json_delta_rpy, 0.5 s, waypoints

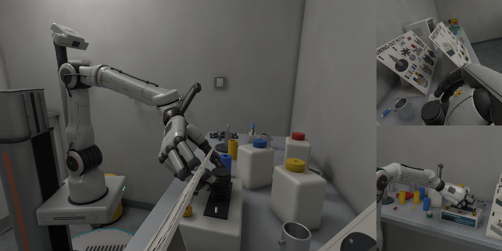R 569 -395 997, 67 -36 -64, -47 -88 0, 68, tips 21 22 177, 34 111 178, 9 111 177, -14 57 94, -30 55 85. Base. Camera 488 -845 1224, 4 97 -23, 100 -4 0

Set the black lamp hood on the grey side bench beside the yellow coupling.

{"arm": {"position": {"x": 8.9, "y": -4.9, "z": -8.9}, "thumb": {"thumb_x": 0.0, "thumb_y": 0.1, "thumb_z": 0.0}, "index": {"index_x": 0.0, "index_y": 0.4, "index_z": 0.0}, "ring": {"ring_x": -0.1, "ring_y": -0.2, "ring_z": -0.8}, "little": {"little_x": -0.4, "little_y": 0.3, "little_z": -0.2}}, "base": {"forward": -0.2, "left": 0.1, "turn_left": 0.0}}
